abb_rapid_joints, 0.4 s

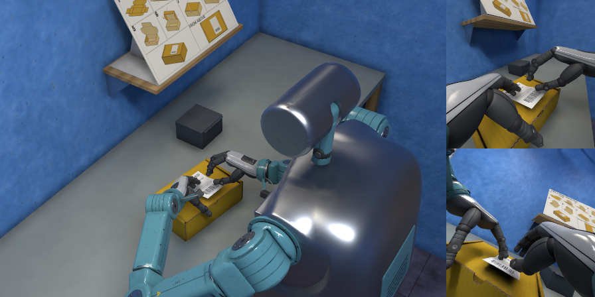R joints 5 43 -44 137 140 49 -95, 427 -126 969, 65 35 -68, 74 -7 67, 16, tips 15 31 124, 21 62 126, 5 62 125. L joints 50 27 -63 103 64 -44 34, 424 -61 940, -31 -57 -76, -81 58 -10, 96, tips 15 10 124, 21 -104 125, 2 -105 125. Torso joints 333. Base. Camera -299 869 2138, 43 -62 -65, -82 -57 -1
T_ROB_R: MoveAbsJ [4.5,43.1,-43.6,136.7,140.1,49.3,-94.7], vmax, fine, tool0;
T_ROB_R: g_MoveTo 16.0;
T_ROB_R: Set_thumb [15.3,31.3,124.3];
T_ROB_R: Set_index [21.5,62.3,125.6];
T_ROB_R: Set_middle [4.6,62.3,125.3];
T_ROB_L: MoveAbsJ [49.7,27.0,-62.6,103.2,64.3,-44.3,33.9], vmax, fine, tool0;
T_ROB_L: g_MoveTo 96.0;
T_ROB_L: Set_thumb [15.3,10.3,123.6];
T_ROB_L: Set_index [21.4,-103.8,124.7];
T_ROB_L: Set_middle [2.0,-105.0,125.2];
Set_torso [333.2];
Set_base [0.0,0.0,0.0];

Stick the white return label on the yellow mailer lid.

T_ROB_R: MoveAbsJ [17.0,44.3,-44.1,128.3,159.7,48.7,-98.0], vmax, fine, tool0;
T_ROB_R: Set_thumb [15.1,30.8,124.3];
T_ROB_R: Set_index [21.5,62.4,125.6];
T_ROB_R: Set_middle [4.7,62.4,125.3];
T_ROB_L: MoveAbsJ [56.5,23.0,-63.5,98.2,69.6,-57.0,40.4], vmax, fine, tool0;
T_ROB_L: Set_thumb [15.1,9.6,123.5];
T_ROB_L: Set_index [21.3,-104.1,124.3];
T_ROB_L: Set_middle [0.1,-104.9,125.7];
Set_base [-0.1,0.0,0.0];
